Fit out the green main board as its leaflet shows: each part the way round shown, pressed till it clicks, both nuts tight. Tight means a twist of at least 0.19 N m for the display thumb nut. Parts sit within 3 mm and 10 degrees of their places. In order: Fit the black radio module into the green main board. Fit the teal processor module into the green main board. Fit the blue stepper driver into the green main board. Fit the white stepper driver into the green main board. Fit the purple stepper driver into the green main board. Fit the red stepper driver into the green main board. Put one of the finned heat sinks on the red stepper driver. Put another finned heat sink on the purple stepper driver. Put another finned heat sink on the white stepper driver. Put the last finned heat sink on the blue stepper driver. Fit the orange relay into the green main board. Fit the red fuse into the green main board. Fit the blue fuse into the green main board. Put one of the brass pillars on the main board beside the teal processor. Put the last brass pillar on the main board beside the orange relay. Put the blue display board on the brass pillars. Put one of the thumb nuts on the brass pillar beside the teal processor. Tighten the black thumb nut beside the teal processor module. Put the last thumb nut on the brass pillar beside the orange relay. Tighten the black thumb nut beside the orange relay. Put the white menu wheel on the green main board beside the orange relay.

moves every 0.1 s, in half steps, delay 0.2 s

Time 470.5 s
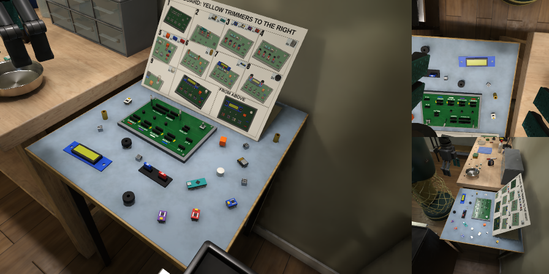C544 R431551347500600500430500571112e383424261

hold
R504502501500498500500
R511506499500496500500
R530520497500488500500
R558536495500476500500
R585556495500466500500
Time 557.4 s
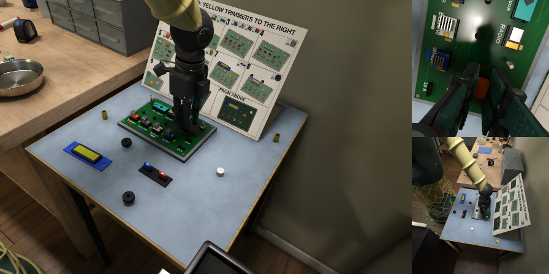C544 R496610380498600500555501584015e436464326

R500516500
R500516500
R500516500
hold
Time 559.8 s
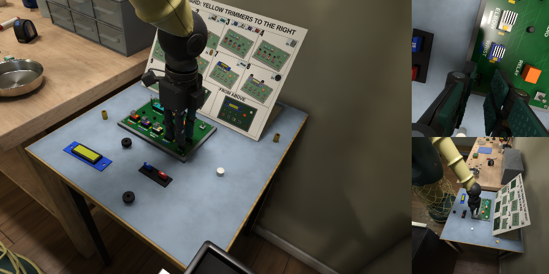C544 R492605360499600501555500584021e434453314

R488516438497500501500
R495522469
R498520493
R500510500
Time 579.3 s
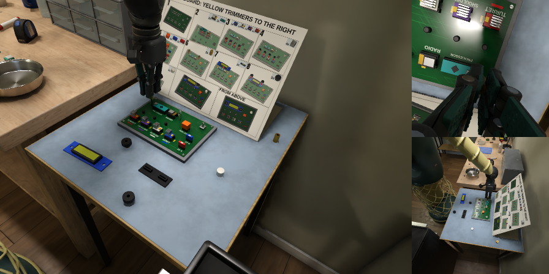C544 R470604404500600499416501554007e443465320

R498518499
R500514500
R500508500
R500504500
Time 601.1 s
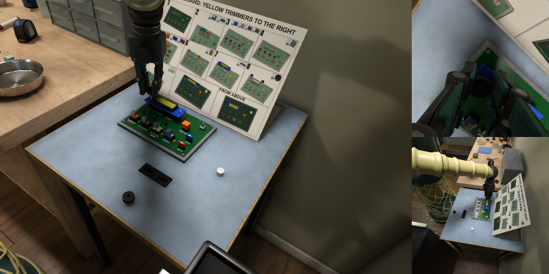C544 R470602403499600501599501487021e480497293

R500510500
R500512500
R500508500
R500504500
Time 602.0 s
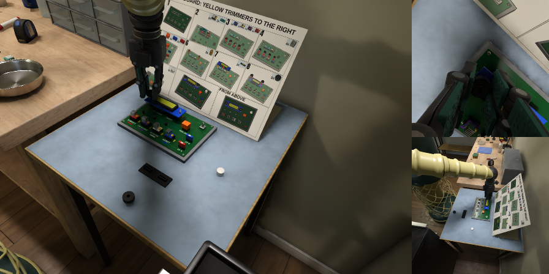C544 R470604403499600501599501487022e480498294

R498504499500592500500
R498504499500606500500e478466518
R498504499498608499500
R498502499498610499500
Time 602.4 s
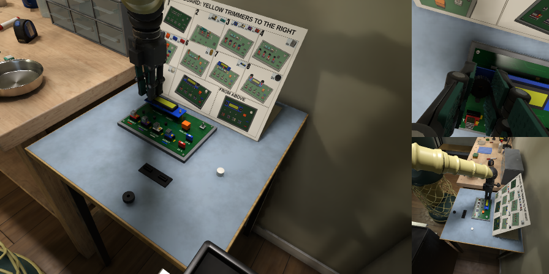C544 R470604403499600501582501443021e477494295

R498502499500612500500e465458525
R498502499500614500500
R498502499498614499500
R498502499498614499500e455458536
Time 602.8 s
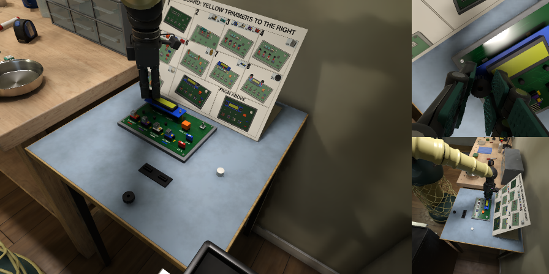C544 R470604403500600501515501401021e471485300

R500502500498612499500
R500502500498612499500
R500502500498612499500
R500502500498614499500
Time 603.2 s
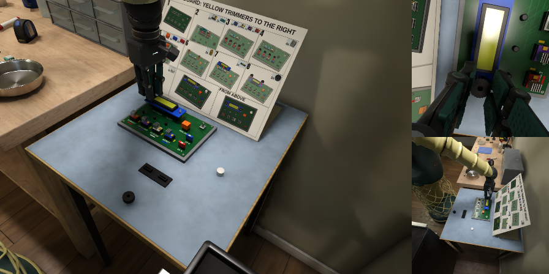C544 R470604403500600501429501430021e462476307

R500502500498614499500e438468546
R500502500498612499500
R499502502498612499500
R499502502498612499500
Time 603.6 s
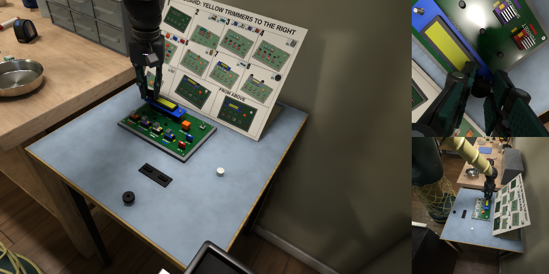C544 R470605403500600500400500506021e449468316

R500502500498612499500e435482549
R500502500498612499500
R500502500498612499500
R500502500498612499500
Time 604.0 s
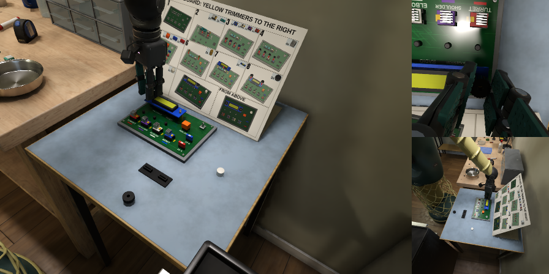C544 R470605403499600500438499579021e436463325

R500502500498612499500
R500502500498612499500e433504548
R500502500496610499500
R500502500496604499500e460506529
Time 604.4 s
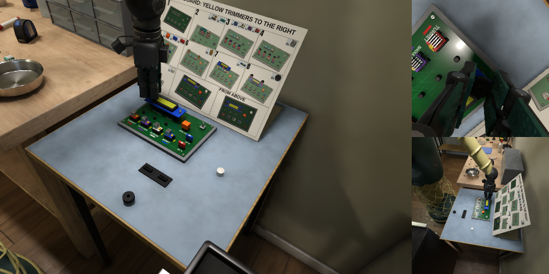C544 R470605403498600500517500598021e422461336

R500500500498598499500e489502509
R500500500500594500500e497500501
R500500500500594500500e497500501
R500500500500594500500e499500502
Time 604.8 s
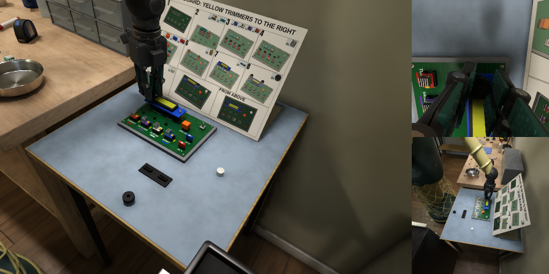C544 R470605404498600500581501559021e413462342

R500500500500592500500e503500499
R500500500500592500500e503500497
R500500500500580500500e500500500
R500500500500558500500e497500503
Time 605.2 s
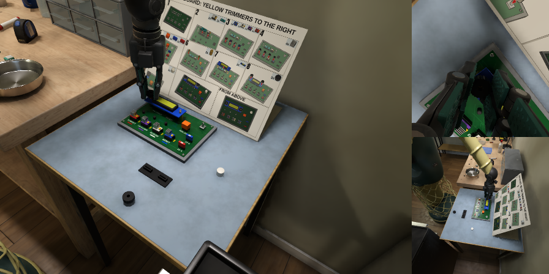C544 R470605403499600501600501494021e413462342

R500500500500534500500
R500500500500514500500
hold
hold
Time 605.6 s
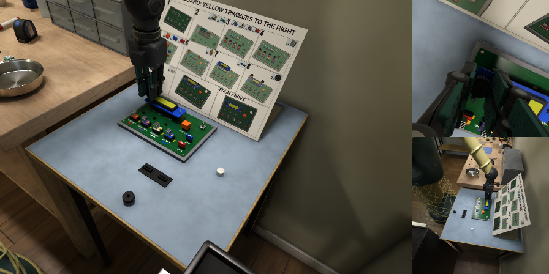C544 R470605403499600501590501457021e412462342

R500500500500500500514
R500500500500500500509
hold
hold
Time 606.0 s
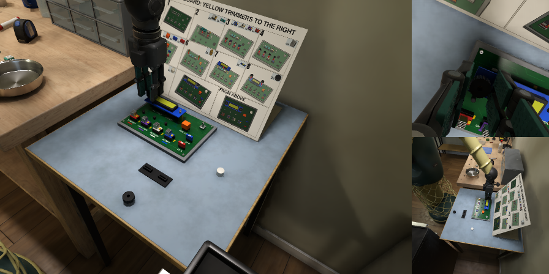C544 R470605403499600501590502457034e412462342

R500500500500496500500
R500500500500482500500
R500500500500460500500e529498480
R500500500500426500500
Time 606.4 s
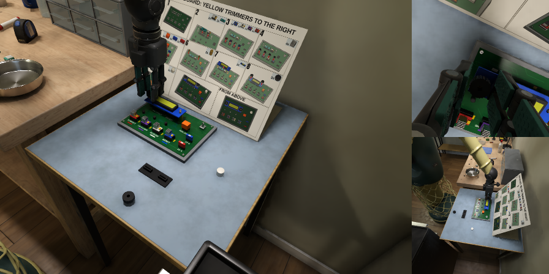C544 R470605403499600501591502459031e412462342

R500500500500400500500e564498457
R498500499500390500500
R498500499500388500500
R499498502500388500500e572510451
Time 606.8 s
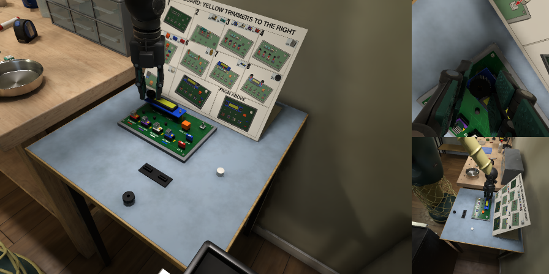C544 R470605403499600500600501507031e421461336

R499498502500388500500
R501500498499388502500
R498500499499388502500e569522454
R500500500500388500500
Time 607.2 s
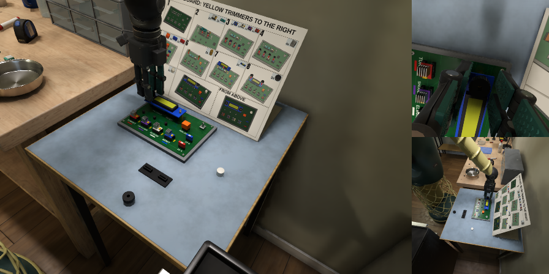C544 R470605404499600500553501585031e435463326

R500500500500386500500e564530457
R498500499500386500500
R498500499500388500500e561536458
R500500500500388500500
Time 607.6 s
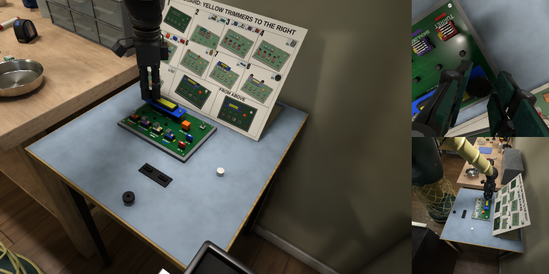C544 R470605404500600499471501596031e449468316

R500500500499388502500
R500500500499388502500e551542463
R498500499500388500500
R498500499500388500500e544544467
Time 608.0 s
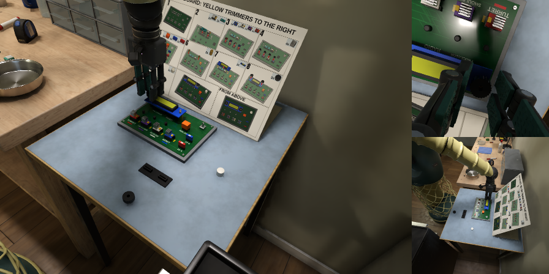C544 R470605404500600499409501542031e461476308

R497500501500388500500
R500502500500388500500
R500500500500388500500e535542473
R500500500499390502500
